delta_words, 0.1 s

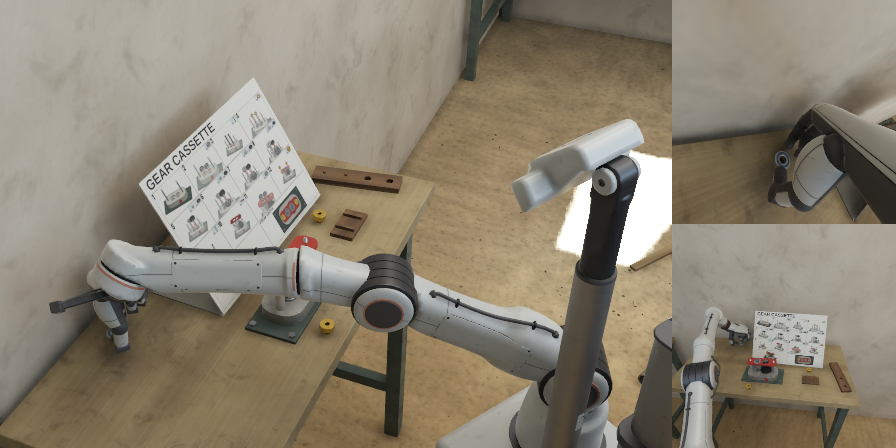R -415 1236 1254, -1 100 1, -38 -2 93, 21, tips 24 37 155, 24 97 156, 9 62 105, -14 57 94, -31 55 85. Base. Camera 1246, 0 62 79, 100 1 0

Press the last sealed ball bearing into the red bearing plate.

R right 1 down 1 close 3t500503500i500497500m500500500r500500500l500500500 B500500500
